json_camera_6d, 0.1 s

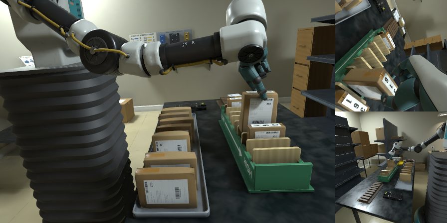R 249 -51 573, 51 83 24, 6 -32 95, 22, tips 16 22 124, 15 72 125, 6 45 63, -10 43 56, -22 42 51. Base. Camera 1093, -9 -95 -31
{"arm": {"position": [0.249, -0.051, 0.573], "rotation": [-0.857, 0.468, 0.214, 0.064, -0.317, 0.946], "gripper": 0.022, "thumb": [0.016, 0.022, 0.124], "index": [0.015, 0.072, 0.125], "middle": [0.006, 0.045, 0.063], "ring": [-0.010, 0.043, 0.056], "little": [-0.022, 0.042, 0.051]}, "base": [0.000, 0.000, 0.000]}

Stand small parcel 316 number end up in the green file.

{"arm": {"position": [0.249, -0.051, 0.573], "rotation": [-0.857, 0.468, 0.215, 0.065, -0.316, 0.946], "gripper": 0.006, "thumb": [0.016, 0.033, 0.122], "index": [0.016, 0.062, 0.123], "middle": [0.006, 0.045, 0.063], "ring": [-0.011, 0.042, 0.056], "little": [-0.021, 0.042, 0.051]}, "base": [0.000, 0.000, 0.000]}
